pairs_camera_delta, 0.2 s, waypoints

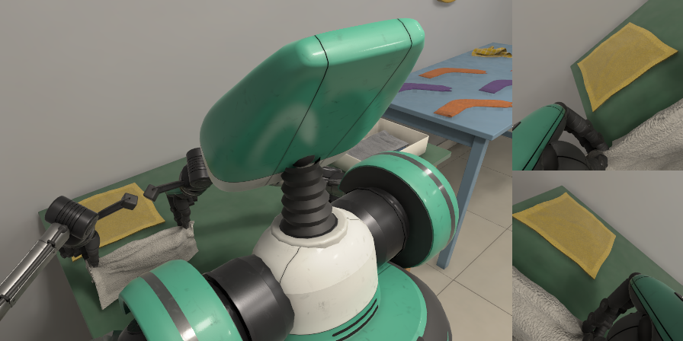R -179 123 904, 4 85 53, -60 -40 69, 0, tips 16 33 124, 24 47 125, 6 47 125, -10 43 56, -22 41 51. L -350 198 799, 5 85 53, 61 39 -69, 0, tips 15 -46 122, 21 -59 126, 6 -63 123, -10 -43 56, -22 -42 51. Base. Camera 694, -4 -85 -53

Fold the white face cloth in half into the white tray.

R: position x=-1 y=-19 z=-12 rotation rx=+0.0 ry=+0.0 rz=-0.1 thumb thumb_x=+4 thumb_y=+35 thumb_z=-16 index index_x=-6 index_y=-15 index_z=-8 middle middle_x=-2 middle_y=-17 middle_z=-11 ring ring_x=+0 ring_y=+0 ring_z=+0 little little_x=+1 little_y=-1 little_z=+1 | L: position x=-1 y=-19 z=-11 rotation rx=-0.1 ry=+0.0 rz=+0.0 grip=-1 thumb thumb_x=+5 thumb_y=-29 thumb_z=-16 index index_x=-2 index_y=+22 index_z=-9 middle middle_x=+0 middle_y=+7 middle_z=-3 ring ring_x=+0 ring_y=+0 ring_z=+0 little little_x=+0 little_y=+0 little_z=+0 | base forward=+0 left=+0 turn_left=+0.0
